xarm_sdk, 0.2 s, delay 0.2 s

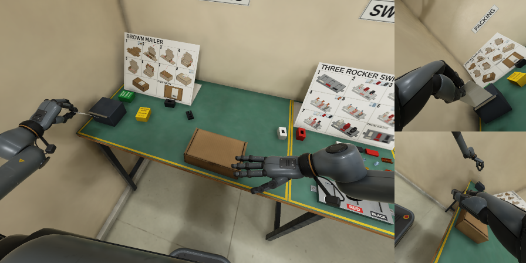R 387 -155 957, 0 15 -99, 12 98 14, 45, tips 71 87 86, 33 143 96, 6 154 101, -22 147 93. L 527 577 1007, 71 3 -70, -70 11 -71, 0, tips 17 -41 123, 24 -53 125, 6 -53 124, -13 -42 57. Base. Head 10 52. Camera 125 14 1513, 61 11 -79, 17 -98 0
right.set_servo_cartesian([387.3, -155.4, 956.5, 171.7, -0.9, 173.3])
right.set_gripper_position(399)
right.move_thumb(71.0, 86.9, 86.1)
right.move_index(33.4, 143.2, 96.3)
right.move_middle(5.6, 153.6, 101.1)
right.move_ring(-22.2, 147.4, 93.4)
left.set_servo_cartesian([527.2, 577.1, 1007.4, -134.9, 5.5, -93.4])
left.set_gripper_position(0)
left.move_thumb(16.5, -40.6, 122.8)
left.move_index(24.0, -52.9, 124.8)
left.move_middle(5.6, -53.4, 123.8)
left.move_ring(-13.5, -42.1, 56.6)
base.move(0.0, 0.0, 0.0)
head.move(10.0, 51.9)

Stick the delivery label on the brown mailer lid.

right.set_servo_cartesian([386.5, -155.8, 956.8, 171.7, -0.8, 173.3])
right.set_gripper_position(404)
right.move_thumb(71.1, 87.5, 86.1)
right.move_index(33.6, 145.7, 93.3)
right.move_middle(5.6, 157.0, 96.5)
right.move_ring(-22.0, 147.5, 93.3)
left.set_servo_cartesian([524.6, 577.6, 1007.6, -134.8, 5.5, -93.4])
left.move_thumb(17.7, -49.4, 119.9)
left.move_index(23.3, -45.9, 121.4)
left.move_middle(5.6, -49.1, 120.9)
left.move_ring(-13.3, -41.4, 57.0)
base.move(-0.1, 0.0, 0.0)
